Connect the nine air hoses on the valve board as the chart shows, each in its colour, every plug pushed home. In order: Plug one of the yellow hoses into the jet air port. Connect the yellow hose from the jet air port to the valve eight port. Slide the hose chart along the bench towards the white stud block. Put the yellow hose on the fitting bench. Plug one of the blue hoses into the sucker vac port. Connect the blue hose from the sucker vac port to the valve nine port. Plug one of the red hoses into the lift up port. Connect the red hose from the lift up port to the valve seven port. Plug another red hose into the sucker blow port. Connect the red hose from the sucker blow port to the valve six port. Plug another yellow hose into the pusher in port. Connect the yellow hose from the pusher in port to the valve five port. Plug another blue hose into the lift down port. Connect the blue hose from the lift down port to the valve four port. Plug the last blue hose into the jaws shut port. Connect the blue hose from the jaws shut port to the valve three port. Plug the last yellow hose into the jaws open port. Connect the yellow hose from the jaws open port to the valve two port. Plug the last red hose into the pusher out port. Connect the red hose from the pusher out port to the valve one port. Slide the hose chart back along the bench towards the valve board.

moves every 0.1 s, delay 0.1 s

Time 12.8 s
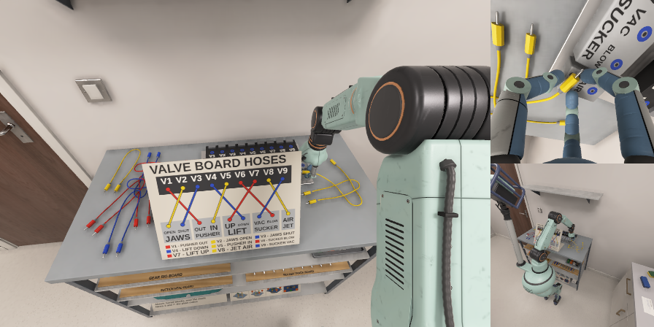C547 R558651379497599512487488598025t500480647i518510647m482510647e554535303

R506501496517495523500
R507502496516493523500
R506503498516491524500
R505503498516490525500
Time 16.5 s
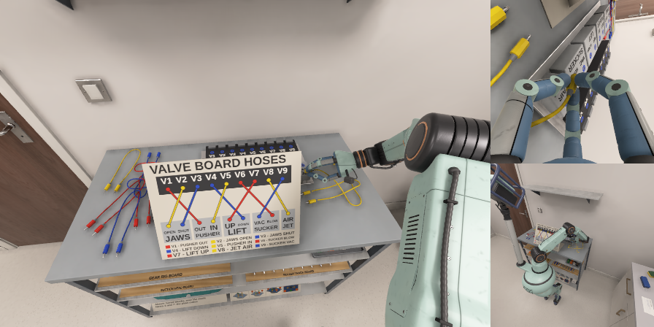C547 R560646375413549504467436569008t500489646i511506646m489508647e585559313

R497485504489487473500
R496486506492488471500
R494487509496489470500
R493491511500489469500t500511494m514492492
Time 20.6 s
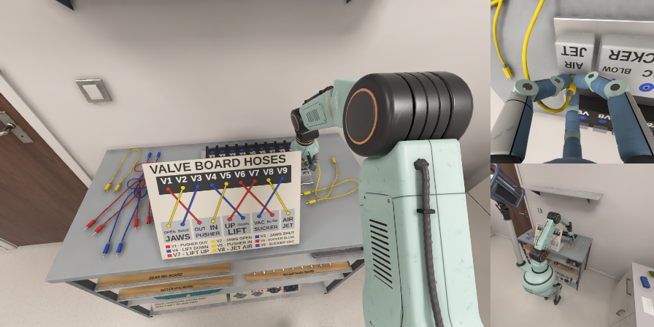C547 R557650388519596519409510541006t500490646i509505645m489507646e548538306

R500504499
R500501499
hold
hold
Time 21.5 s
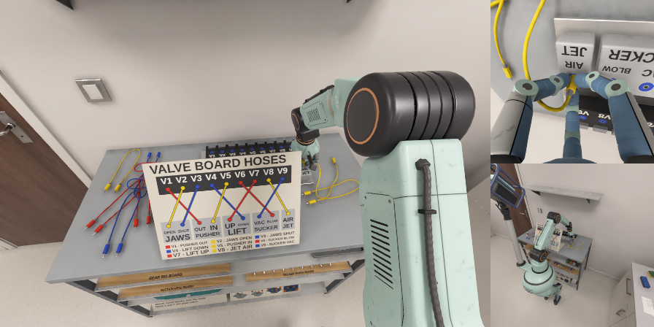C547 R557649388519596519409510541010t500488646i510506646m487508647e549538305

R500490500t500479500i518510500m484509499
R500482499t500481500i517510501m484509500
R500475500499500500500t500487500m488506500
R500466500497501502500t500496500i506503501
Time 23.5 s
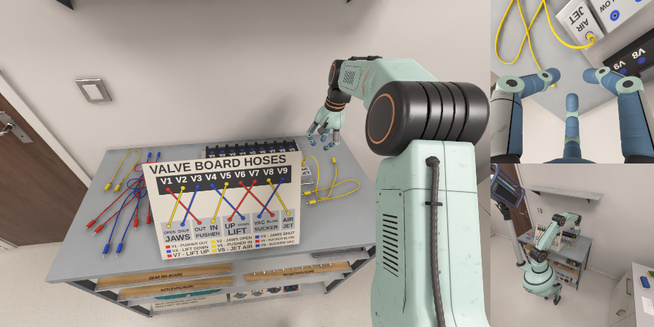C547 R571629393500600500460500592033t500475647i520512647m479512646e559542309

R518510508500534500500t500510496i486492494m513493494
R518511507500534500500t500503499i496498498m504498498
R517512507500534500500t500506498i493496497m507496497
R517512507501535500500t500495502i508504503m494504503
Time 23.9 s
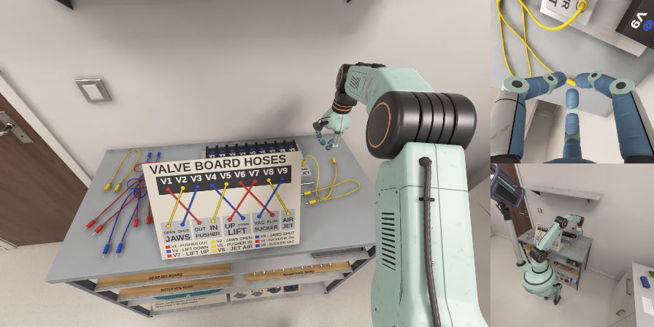C547 R579633396500600499510501599015t500482644i512507643m487508643e563548313

R517513506501534500500t500496502i507504503m494503503
R516513506500534500500
R515515506500534500500
R515515506501534500500
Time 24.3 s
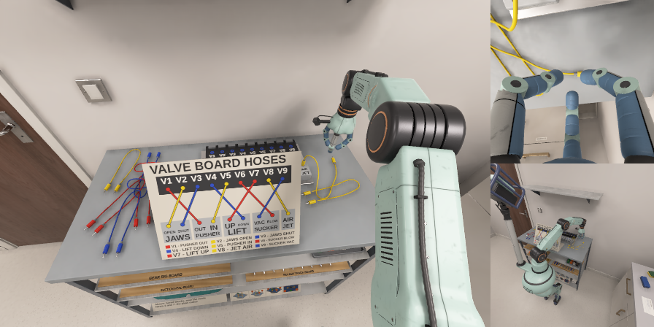C547 R586639399500600499558501581026t500478646i518510646m482510646e567554316

R515515506501534500500
R514516505500534500500
R513517505500534500500
R512517505500534500500
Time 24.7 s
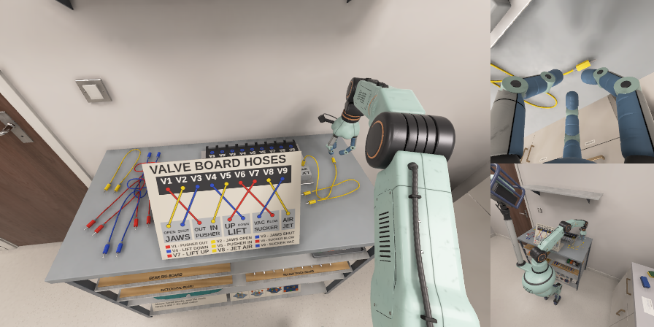C547 R592646401500600500591500542027t500478646i519511646m481511646e571561319

R512518505500534500500
R511517505501532500500
R506511503501520500500
hold
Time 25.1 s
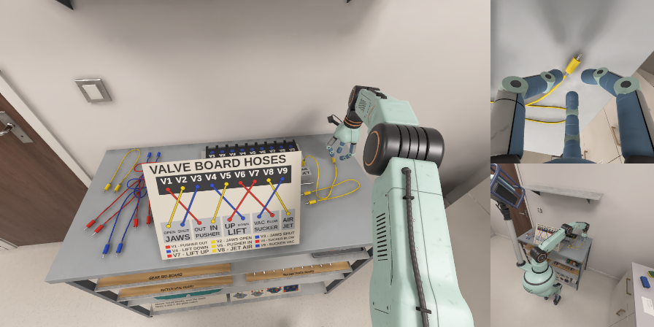C547 R597653403500600500600500496027t500478646i519511646m481511646e574569321

R500500500500501500500
hold
hold
R500511502
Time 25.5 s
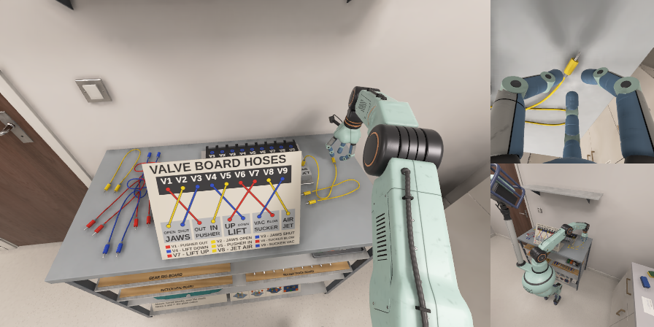C547 R597653403500600500600500493027t500478646i519511646m481511646e574570322

R500522504t500504499i495497498m505497498
R500523503t500500501i499500500m501500500
R501517501t500505498i493496497m507496497
R500510500t500500501i501501501m499501501
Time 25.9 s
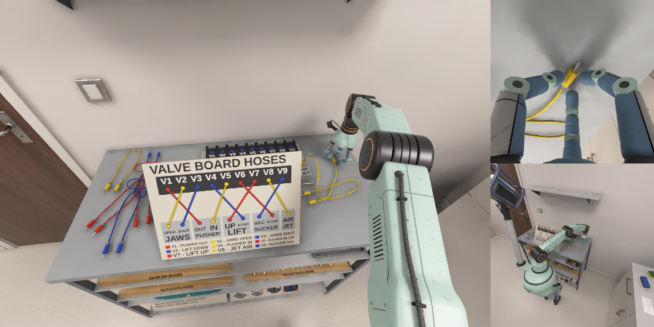C547 R597661404500600500600500494023t500480646i516510646m484509646e574575323

R500506500t500499500
Rt500498501
Rt500497501i502501501
R500503500m497502501
Rt500496502i503501502m497502502
Rt500502501i498499501m502499501
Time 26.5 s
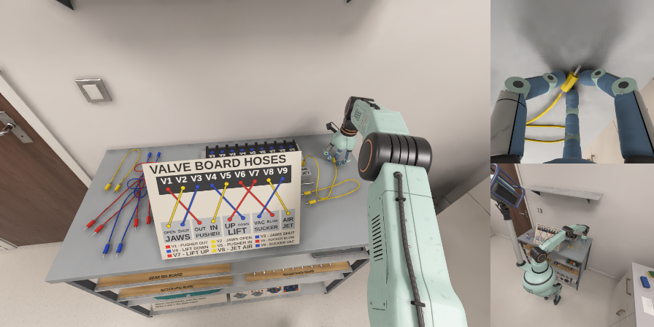C547 R597663404500600500600500494021t500481646i516509646m484509645e575577324

Rt500503501
Rt500504501i496498501m503498501
Ri496497500m504498500
Rt500503498i496497498m503498498
Rt500509495i489493493m511494493
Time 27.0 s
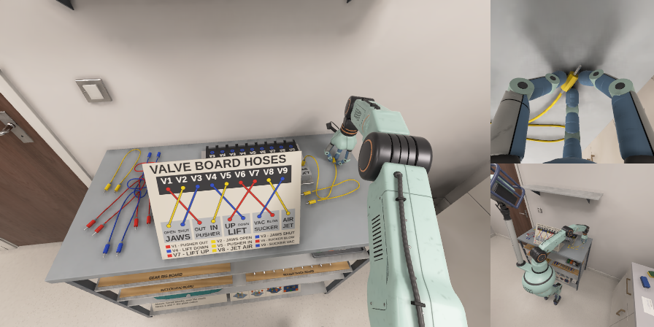C547 R597662405500600500600500494018t500483647i514509647m485509647e575576324

Rt500515492i482489488m517490489
Rt500517492i482488488m516489490
Rt500515492
Rt500515492i489490492m511491492
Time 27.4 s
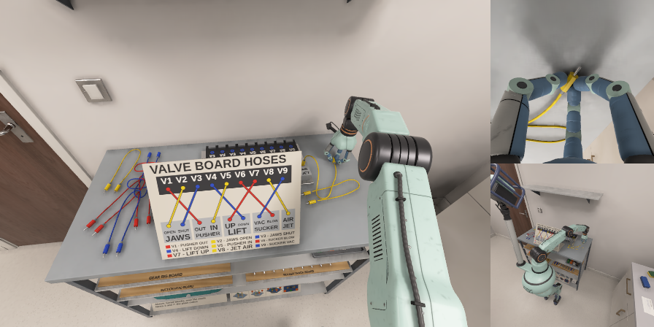C547 R597663405500600500600500494007t500484646i506507643m494507643e575576324

hold
hold
R501496499
R501487499500498499500
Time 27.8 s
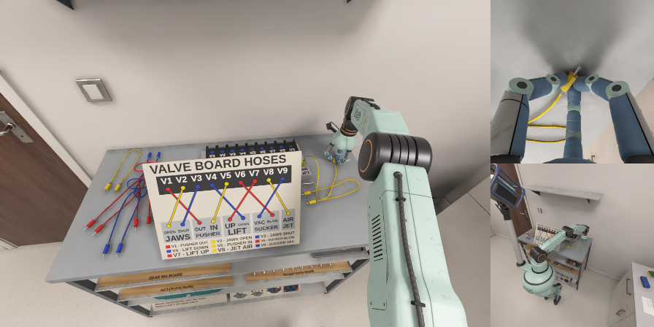C547 R597663405500600500600500494006t500485646i506507643m494507643e575577324

R499468499501486499500
R497454495502473499500
R494451485502467499500
R491458475501467499500
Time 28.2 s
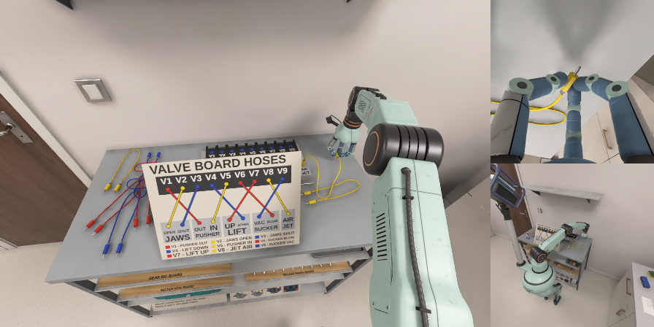C547 R597651403501600502599499514006t500485646i506507643m494507643e573567321

R486471464501467499500
R481484455501467499500
R477493452501467498500
R472499455501467498500
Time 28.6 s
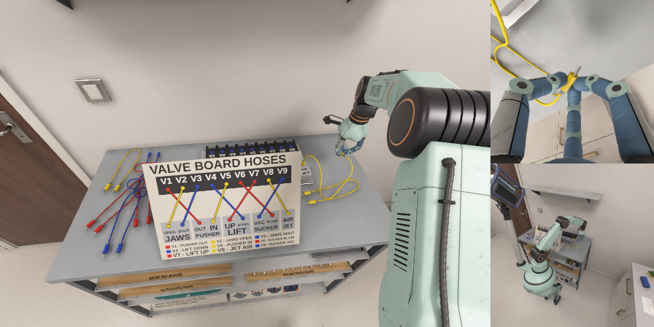C547 R591638389501600505580497560006t500485646i506507643m494507643e568542308

R464501464500466498500
R456501475500466498500
R451504491501467498500
R451510504501467498500
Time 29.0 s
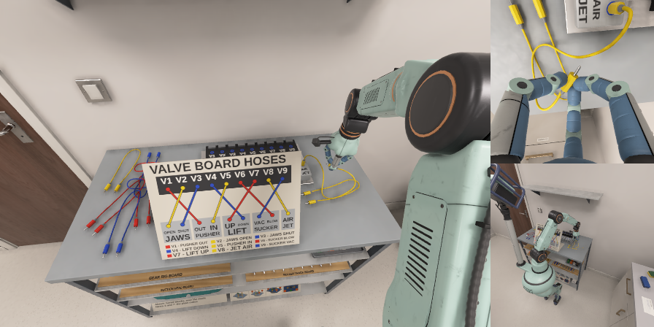C547 R576637374501600508541493591006t500485646i506507643m494507643e560529296

R462525513501467498500
R475535515501469498500
R489526510501480499500
R497509503
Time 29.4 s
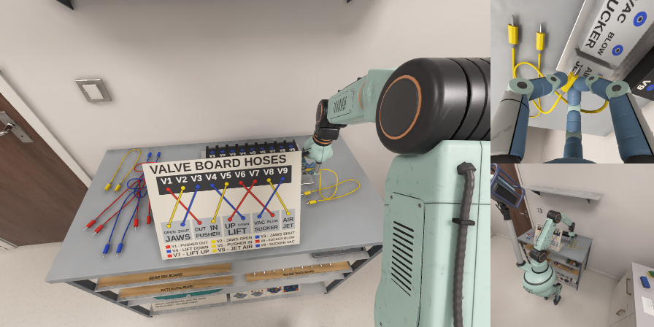C547 R559646377500600509493491599006t500485646i506507643m494507643e554533301

R500501500
hold
hold
hold
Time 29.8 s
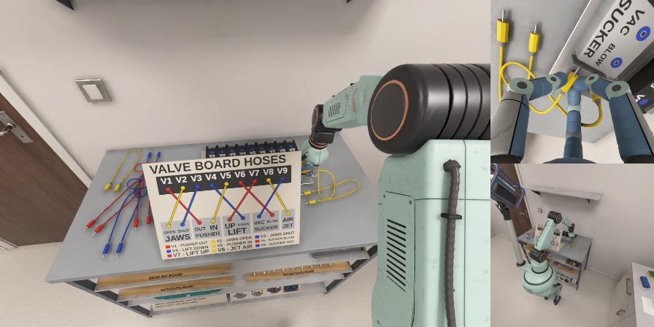C547 R558649378499599510487490599006t500485646i506507643m494507643e554534302

R500503501500501500500
R500506502500502501500
R500506502500502501500
R500502501
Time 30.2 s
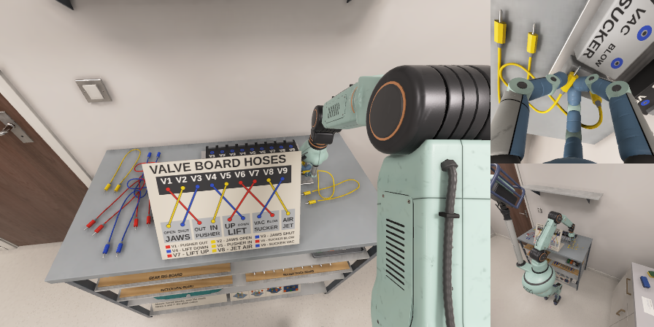C547 R558650379499599510488490599006t500485646i506507643m494507643e554535303

hold
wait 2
Rt500511495i494493495m506493496
Rt500503499i503498501m497498501
Rt500497501i510502504m490502504
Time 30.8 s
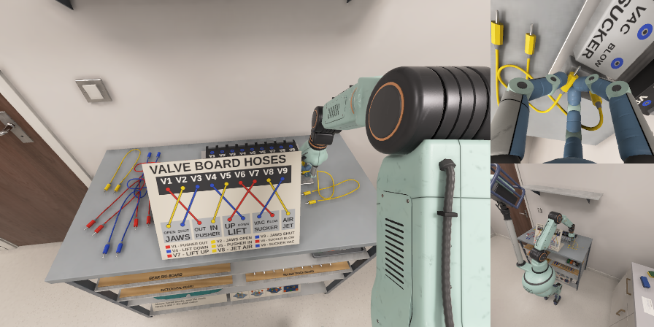C547 R558651379499599510489490599007t500485646i506507643m494507643e554535303

Rt500496501i511503504m489503504
Ri511503503m488503503
Rt500498500i508502502m491502502
Ri502500500m496501501
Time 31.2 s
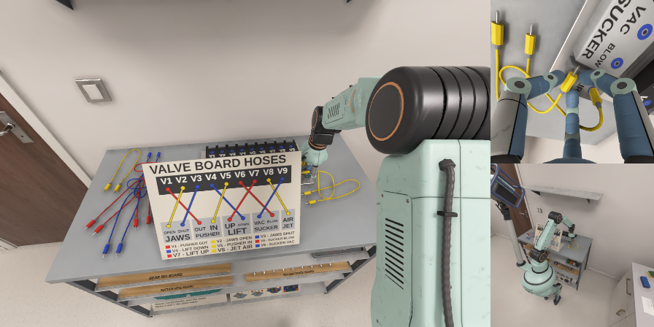C547 R558651379499599510489490599023t500481647i517510647m483509647e554535303

Rt500501500m501500500
Rt500501500i499500500
R500501500501500502500
R501501498508498510500i499500500
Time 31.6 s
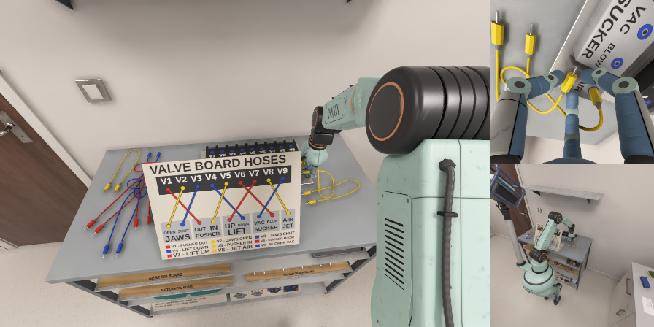C547 R558651379498599510489490599024t500481647i518510647m483510647e554535303

R503501497515496519500m501500500
R505501496517495523500
R506502497516493523500
R506503498516491524500
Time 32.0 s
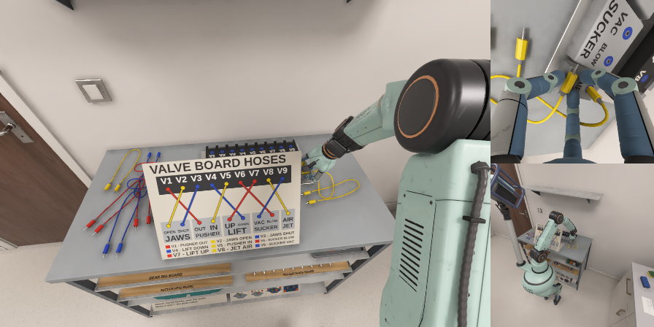C547 R558651378472592529490467594022t500481647i517510647m485510646e561532300

R506503498517489525500m499499501
R505504499517487524500m498498501
R505504499517486523500m497498501
R504504498516484523500
